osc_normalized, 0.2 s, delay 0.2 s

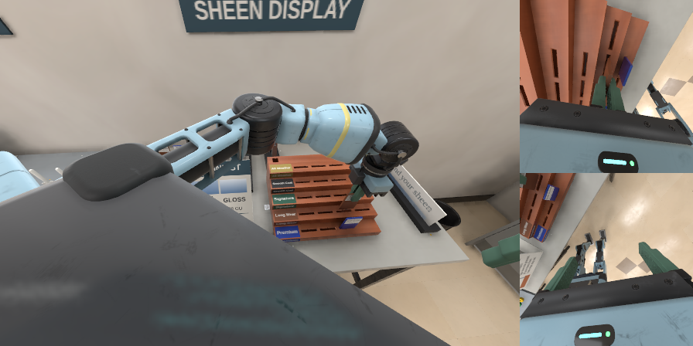R 317 -235 344, 0 0 -100, 1 -100 0, 110. L 506 -28 144, -1 1 -100, -79 -62 0, 5. Base. Head 33 47. Camera 83 44 588, 57 38 -73, 55 -83 0

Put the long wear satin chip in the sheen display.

[0.000, 0.000, 0.000, 0.000, 0.000, 0.000, -1.00, 0.000, 0.000, 0.000, 0.000, 0.000, 0.000, 1.00, 0.000, 0.000, 0.000, 0.000, 0.000]
